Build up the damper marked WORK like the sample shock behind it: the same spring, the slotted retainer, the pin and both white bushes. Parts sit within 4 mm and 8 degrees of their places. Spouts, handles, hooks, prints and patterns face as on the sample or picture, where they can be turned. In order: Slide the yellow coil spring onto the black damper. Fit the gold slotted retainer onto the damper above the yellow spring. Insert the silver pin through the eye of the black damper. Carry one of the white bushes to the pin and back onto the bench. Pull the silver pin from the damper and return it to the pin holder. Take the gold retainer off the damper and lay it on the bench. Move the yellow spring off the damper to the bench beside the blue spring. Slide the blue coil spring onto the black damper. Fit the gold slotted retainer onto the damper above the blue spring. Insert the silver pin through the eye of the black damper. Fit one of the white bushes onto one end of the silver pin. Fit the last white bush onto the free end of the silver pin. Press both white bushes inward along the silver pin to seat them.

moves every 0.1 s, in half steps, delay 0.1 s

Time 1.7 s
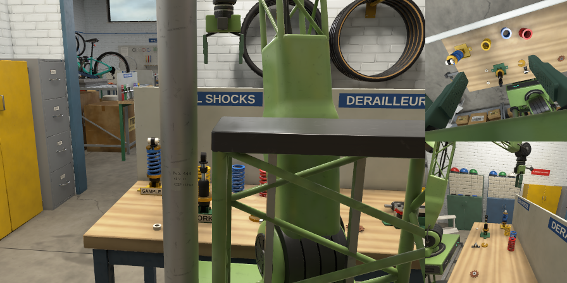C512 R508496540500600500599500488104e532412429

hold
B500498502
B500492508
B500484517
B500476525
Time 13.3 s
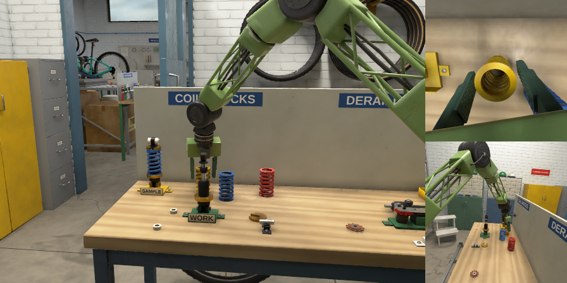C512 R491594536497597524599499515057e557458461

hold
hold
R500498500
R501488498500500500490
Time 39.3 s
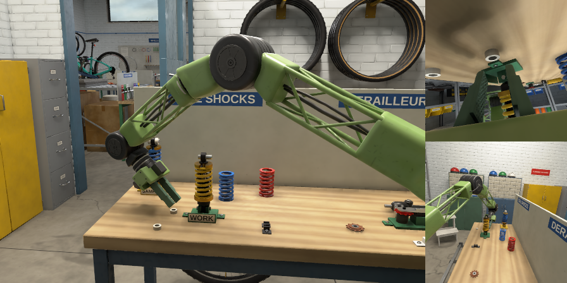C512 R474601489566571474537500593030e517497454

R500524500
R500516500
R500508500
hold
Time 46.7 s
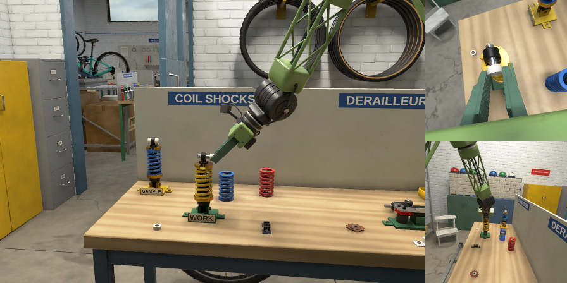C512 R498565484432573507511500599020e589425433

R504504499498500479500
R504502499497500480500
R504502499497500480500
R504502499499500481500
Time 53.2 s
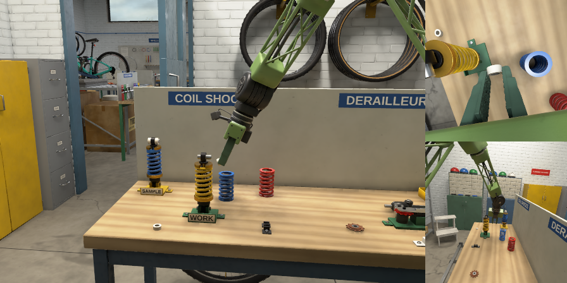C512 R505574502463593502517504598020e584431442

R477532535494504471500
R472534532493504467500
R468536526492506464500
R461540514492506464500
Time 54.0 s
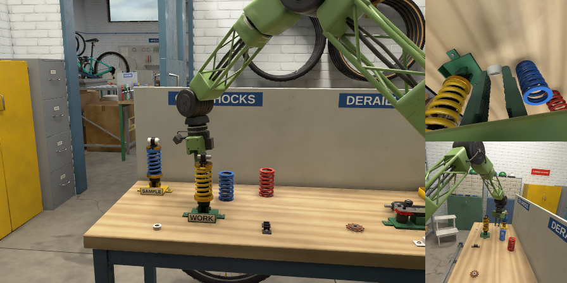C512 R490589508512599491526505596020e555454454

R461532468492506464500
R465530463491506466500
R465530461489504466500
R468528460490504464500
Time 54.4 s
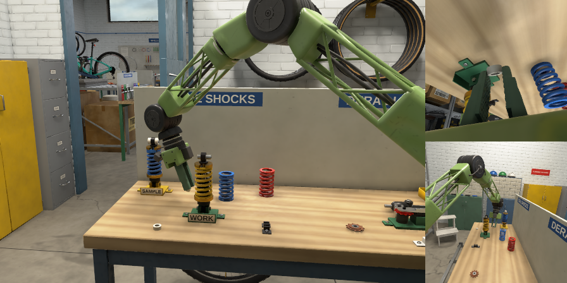C512 R482595501537592484532504595020e538470455

R468530458492504464500
R474528459493504467500
R479528463492504471500
R487526471492504477500
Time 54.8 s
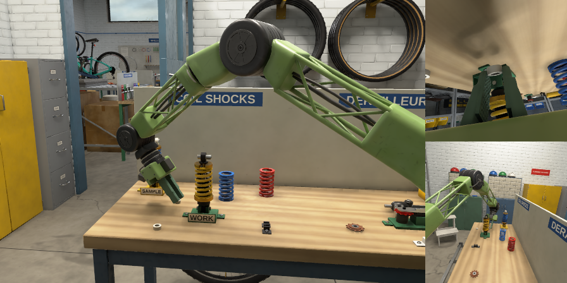C512 R476601493558578478535501594020e523488454

R493522481494504484500
R495516490
R497514495499500498500
R501508498
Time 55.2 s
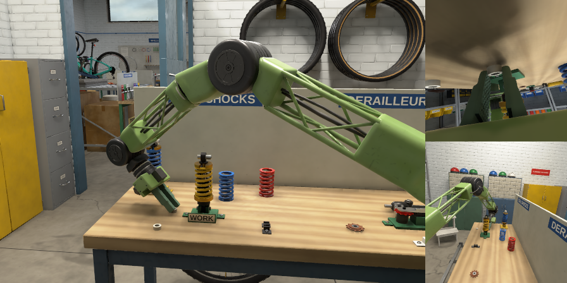C512 R474606489565571474537500593020e516499455

hold
hold
R499502502500500500510
hold
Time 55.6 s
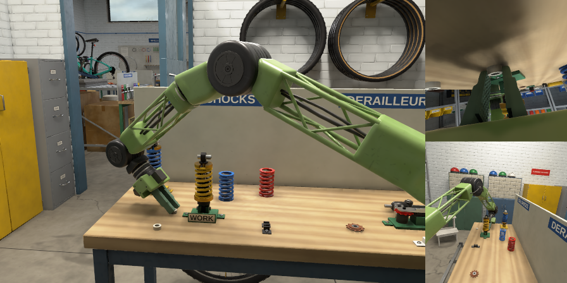C512 R474606489566571474537500593020e516500455

hold
hold
R500496500
R500486500
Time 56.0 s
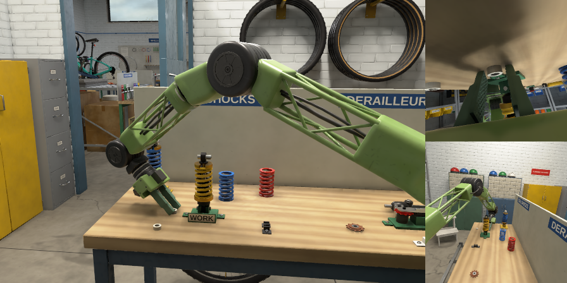C512 R474606489566571474537500593030e516500455

R500468500501498504500
R499446502505496512500
R500426506507494521500
R502416509505492526500
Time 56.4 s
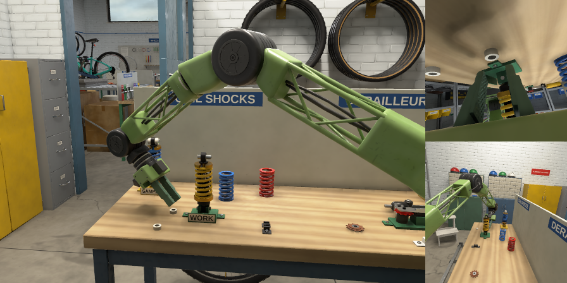C512 R474598489562575477535500594030e519494453

R506410514506490529500
R513406518508490529500
R523408523508490529500
R533414524506490529500
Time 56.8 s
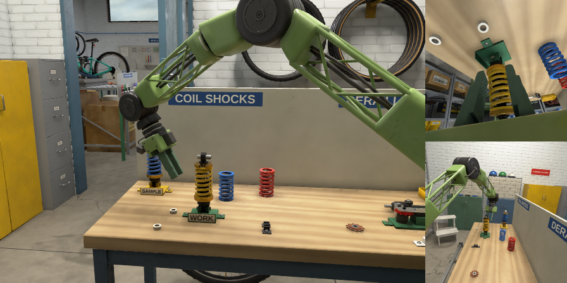C512 R476578493546588485528502596030e532472448

R544420521506492529496
R554426515508492529500
R557436504507490527500
R556448485507492525500
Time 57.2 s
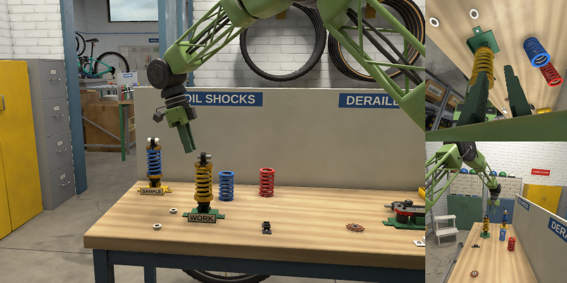C512 R486561497526596492520502598026e551451443

R553466469506492523500
R546480455506492523500
R534500454505494520500
R521514456504494516500
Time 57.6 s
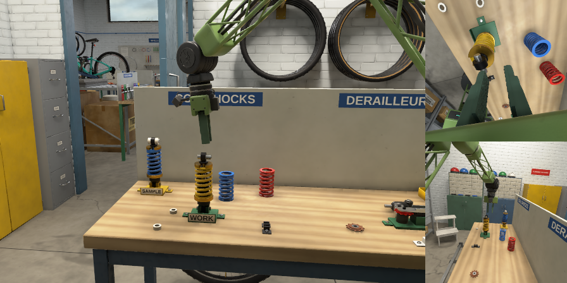C512 R497555489509600498514501599026e569434433

R509524467502496513500
R503522482502498509500
R502516494501498504500
hold
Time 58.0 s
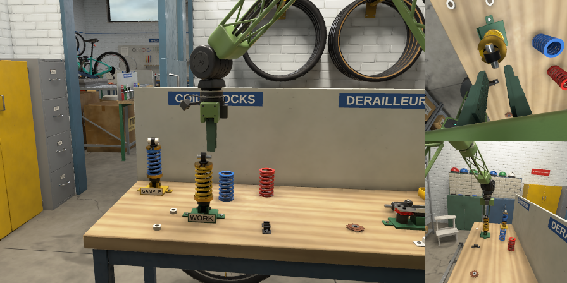C512 R499559484501600500511500599026e575429428

hold
hold
R500508500
R500518500
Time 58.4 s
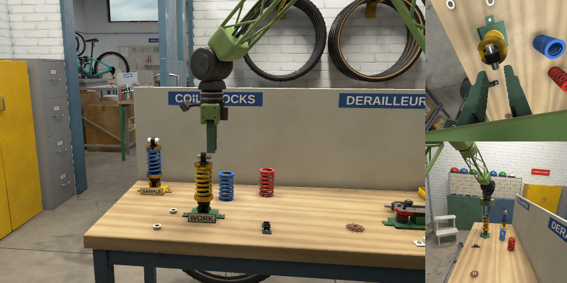C512 R499560484500600500511500599026e575429428

R498526499499500502500
R498528499
R500522500
R502516501
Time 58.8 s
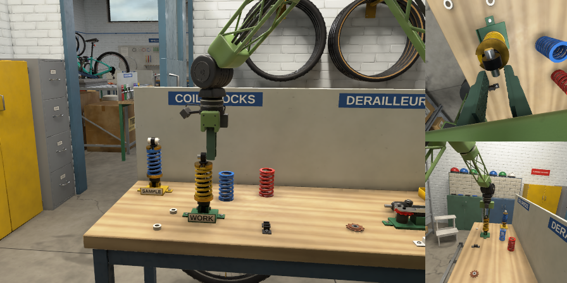C512 R499566484499600500511500599026e573431430

hold
hold
R500500500500500500480
hold
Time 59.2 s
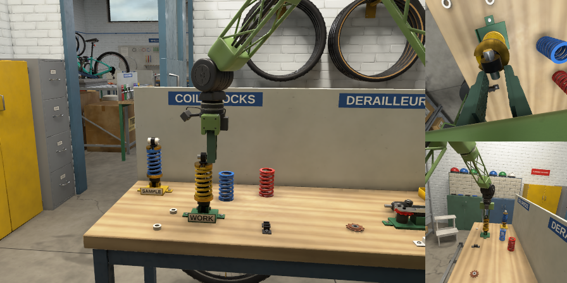C512 R499567484499600500511500599026e572432430

hold
hold
hold
hold
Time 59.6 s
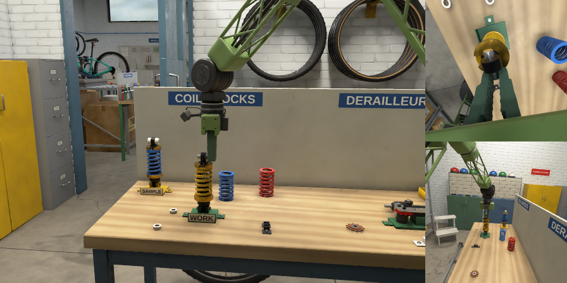C512 R499567484500600500511500599011e572432430

hold
R506500500
R515500498
R524500496
R528498498
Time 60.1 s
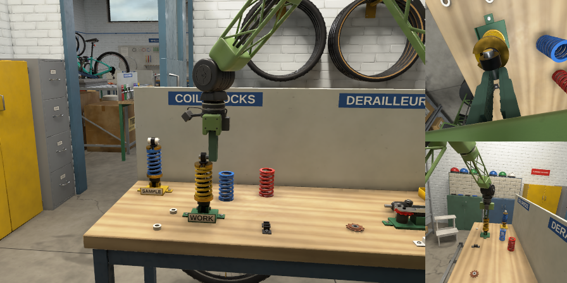C512 R500567483499600500511500599011e573431430

R526498497
R523500498
R524502496
R531504494
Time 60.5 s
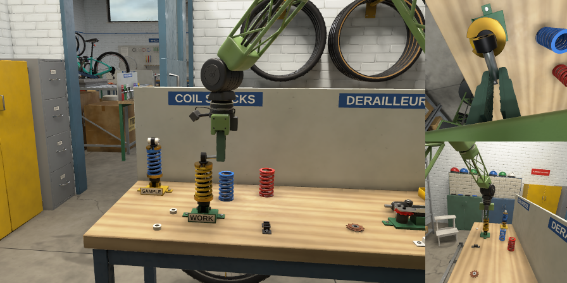C512 R506567483499600500511500599011e576429429

R550514485
R570528474
R579542464
R578556460
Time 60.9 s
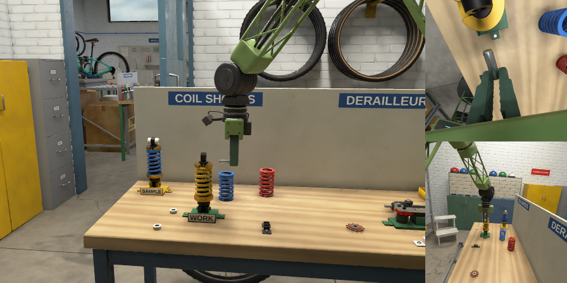C512 R517570480499600500511500599011e581426428

R573566456
R567570455
R558576458
R550578464
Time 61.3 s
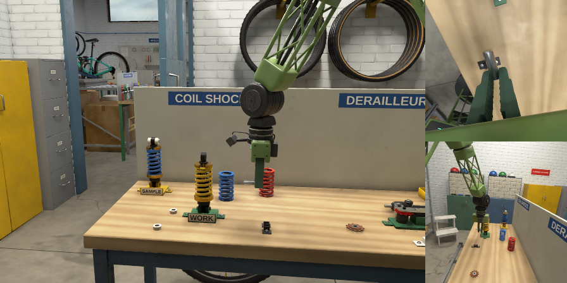C512 R533584470499600500511500599011e583426428

R534574474
R521562485
R510544493
R505526497
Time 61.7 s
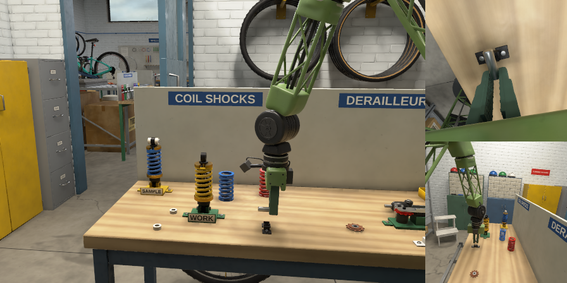C512 R541600465499600500511500599011e577431435

hold
hold
R500500500
hold
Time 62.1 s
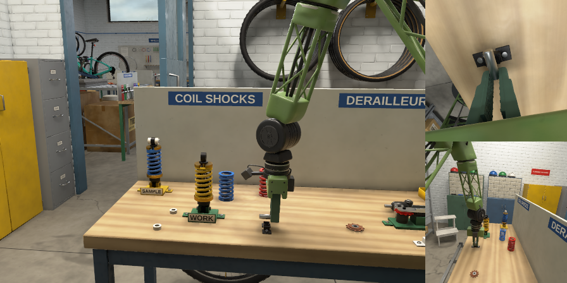C512 R541604464500600500511500599011e574433437

hold
hold
R500508500500498500500
R500516500
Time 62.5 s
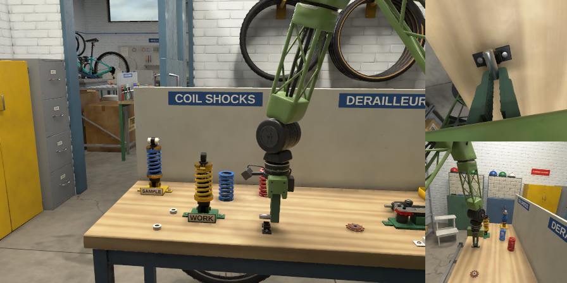C512 R541604464499600500511500599011e574433437

R498518499
R500512500
R500506500
R500502500500500500515
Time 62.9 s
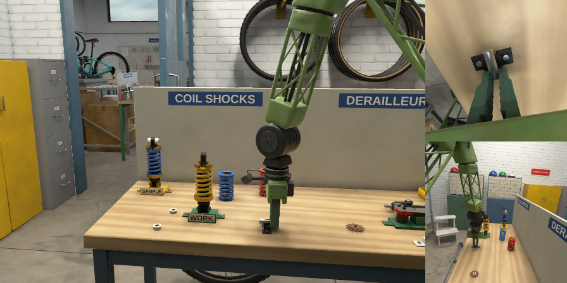C512 R541607464500600500510500600011e572435438

hold
hold
hold
hold
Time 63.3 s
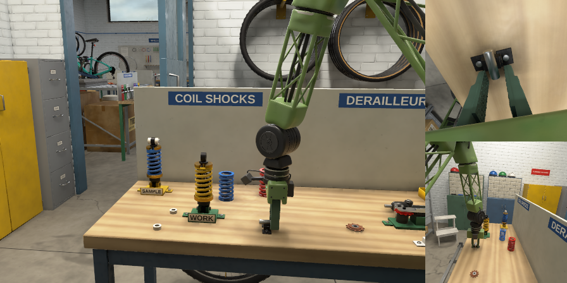C512 R541607464500600500510500600026e572435439

R500488500
R498474501500502500500
R493458502500510500500
R488446505500518500500
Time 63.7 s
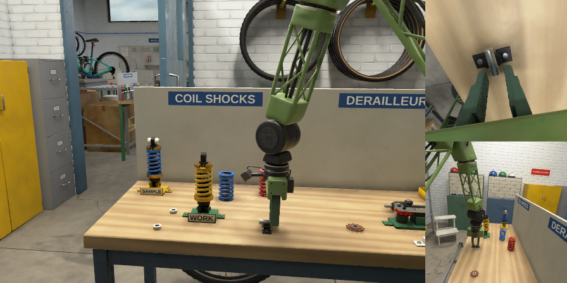C512 R541603464500600500511500599026e574434437

R484438506500528500500
R478438510500534500500
R474440511500536500500
R472440511500536500500
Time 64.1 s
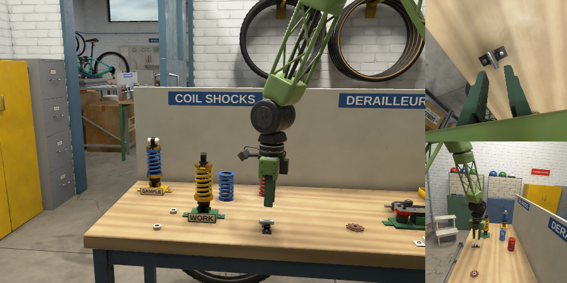C512 R537590466500600500533500595026e581427430

R472440511500536500500
R469442512500538500538
R467444513500538500500
R465446515500536500500
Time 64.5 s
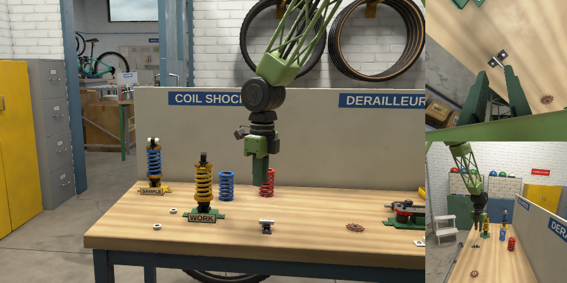C512 R530577469500600500558500582029e586423424

R464446517500536500500
R462446516500536500500
R460450518500536500500
R458452517500536500500
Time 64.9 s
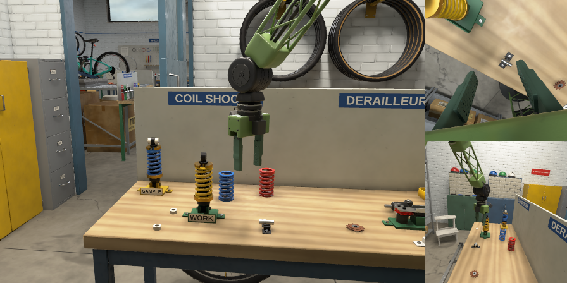C512 R522565472500600500578500563064e588421421

R455456518500536500500
R451460519500536500500
R448466522500536500500
R445472524500536500500
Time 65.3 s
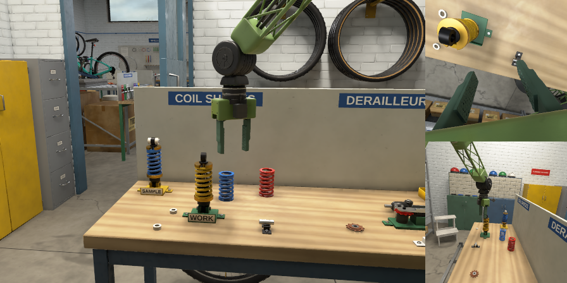C512 R512556476500600500592500539064e586422421

R441484525500536500500
R439496524500536500500
R443514523500536500500
R453526520501534502500
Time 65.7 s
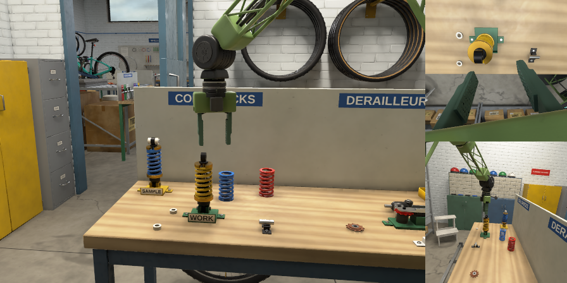C512 R499553481501600500599499512064e579426424

R467536513501528502500
R483534508500522500500
R493526504500514500500
R498516501500508500500
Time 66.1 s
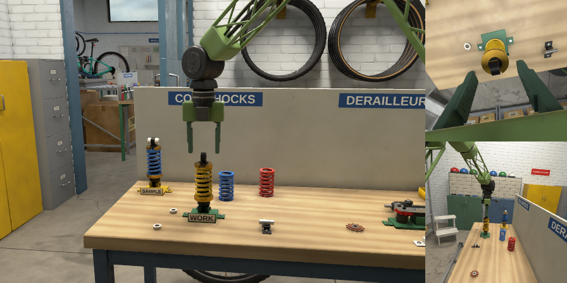C512 R493560484501600500600499492064e571431429

R500506500500504500500
hold
R500500500
hold
R500502500
R500510500
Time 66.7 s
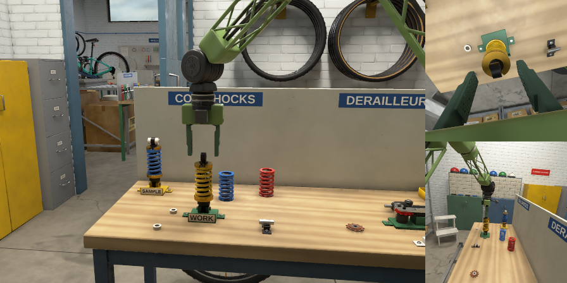C512 R493561484500600500599500489064e570432429

R500518500
R500526500501500502500
R500530500
R500524500
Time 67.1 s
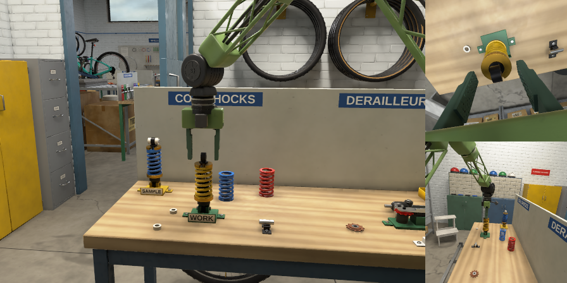C512 R493565484500600500599500490064e569433430

R500518500
hold
R500502500
R500500500500500500479
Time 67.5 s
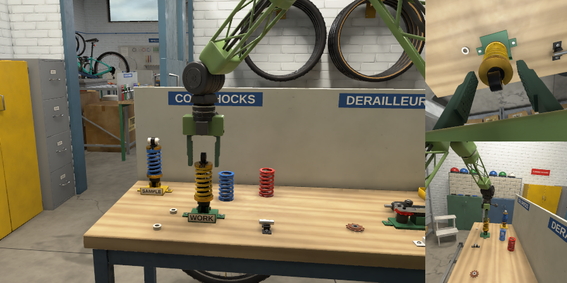C512 R493569484499600500599501489064e568434431

hold
hold
hold
hold
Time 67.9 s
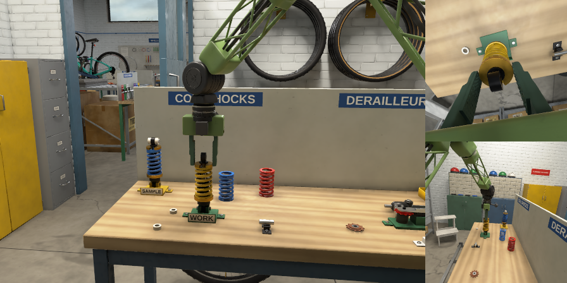C512 R493569484499600500599501489051e568434431

hold
R499500502
R500500508500500500490
R502500515
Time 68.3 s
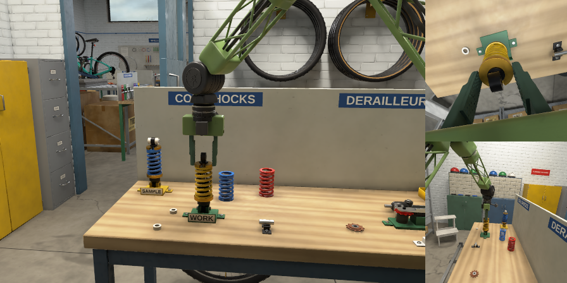C512 R493569484499600500599501490050e568434431

R504500524
R504498530
R503500534
R504500537
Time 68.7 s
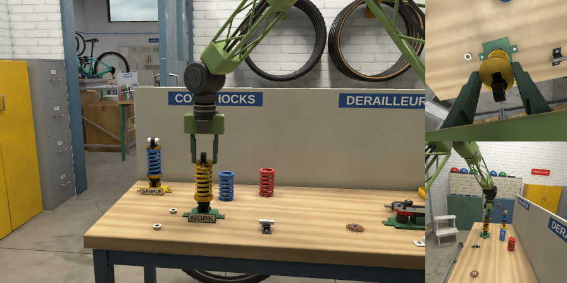C512 R494569490499600500599501490050e568436434

R504498530
R502496521
R500500521
R498508529
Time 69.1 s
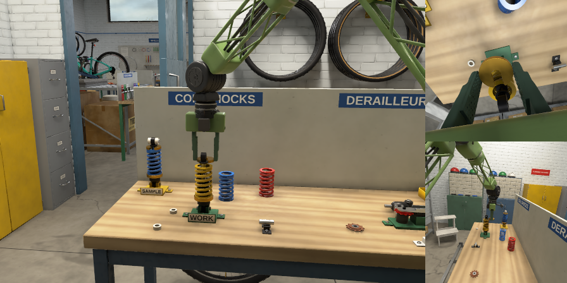C512 R494569496499600500599501490050e568437437

R486526540
R472546546
R459570540
R450582529
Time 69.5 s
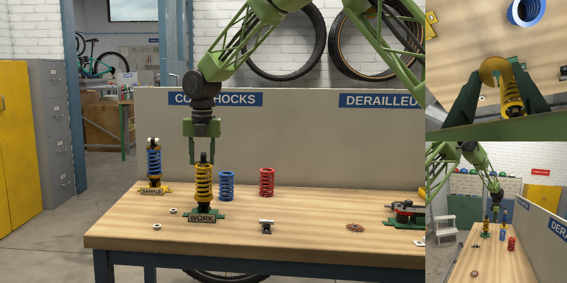C512 R490576505500600500599500489050e564443444

R448590521
R454592514
R469580508
R480564505
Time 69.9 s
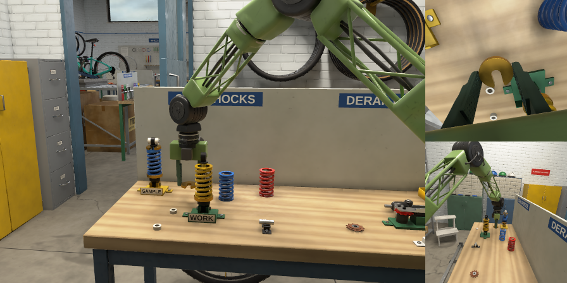C512 R480595509500600500599500490050e551457452

R489542501
R496528499
R500512500
hold
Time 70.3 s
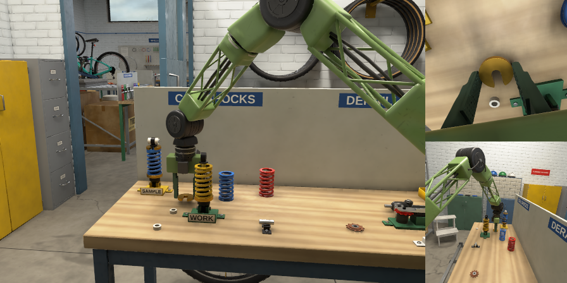C512 R478604509499600500599501489050e546463455

hold
hold
R500508500
R500516500
R500518500499502498500
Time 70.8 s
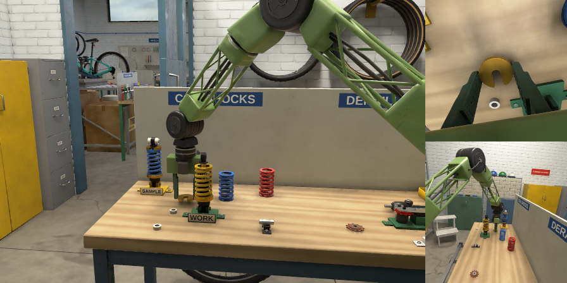C512 R478605509499600500599501489050e545464456

R501514498
R500508500500500500500
R500502500500500500511
R500500500500500500500
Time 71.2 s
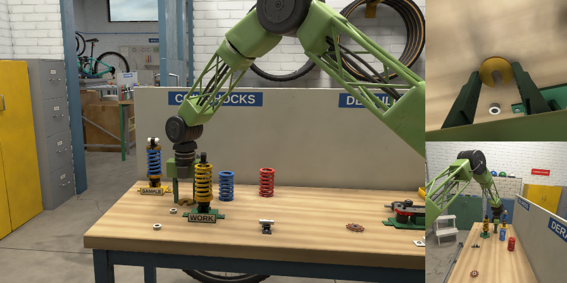C512 R478608509500600500599500489050e544466457

hold
hold
R500498500
R501488498
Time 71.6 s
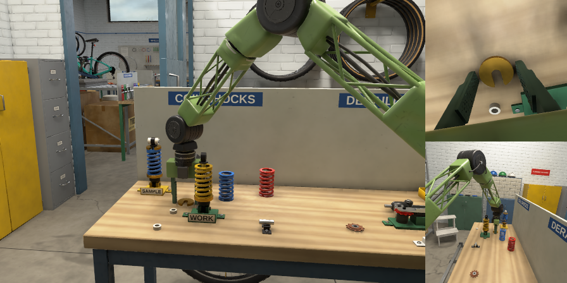C512 R478608509500600500599500489061e544466457

R502470499502498501500
R505442495504496501500
R507418490508492500500
R511400484511490499500
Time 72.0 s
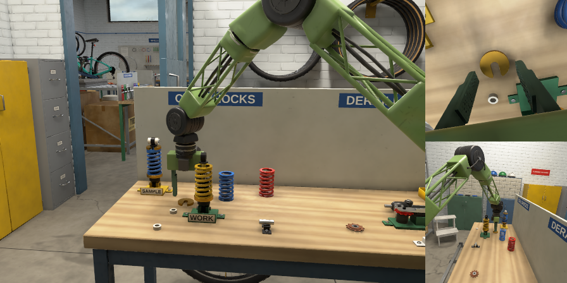C512 R479599508500600502600501491061e547461454

R512396479511488499511
R518394474510488501500
R519396470512488501500
R523400465513488499500
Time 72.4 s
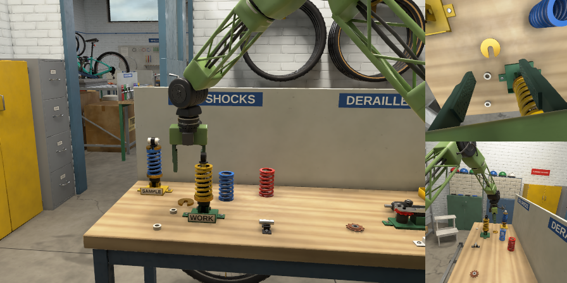C512 R482576503499599511600501500072e556447443

R526410460511490499500
R527430456509492498500
R527456458506492500500
R524488459506494500500
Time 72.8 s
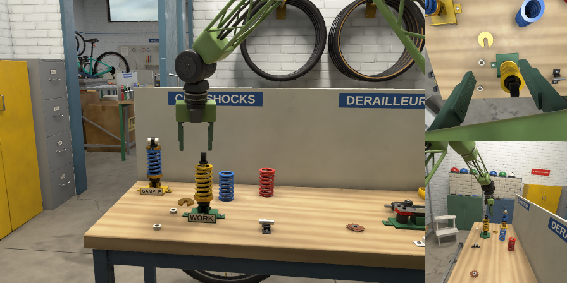C512 R488558494498598518600501507072e568434430

R524512459506494500500
R518536468504494499500
R514550479504494499500
R507544490504494499500
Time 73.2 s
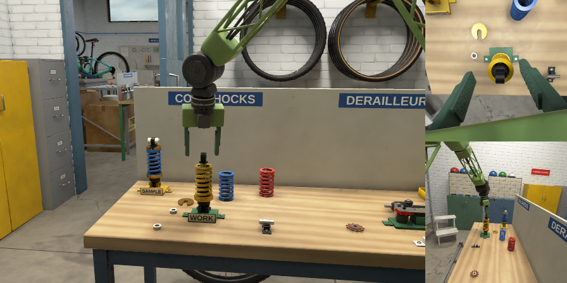C512 R492562487497597523599500512072e571430423

R502528494
R500512500
hold
hold
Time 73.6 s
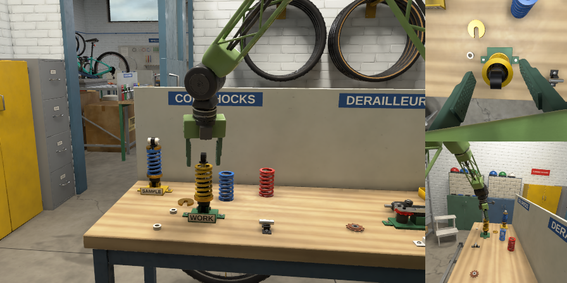C512 R493568486497597524599500514072e569431424

R500512500502500501500
R500526500
R501536498
R502540499
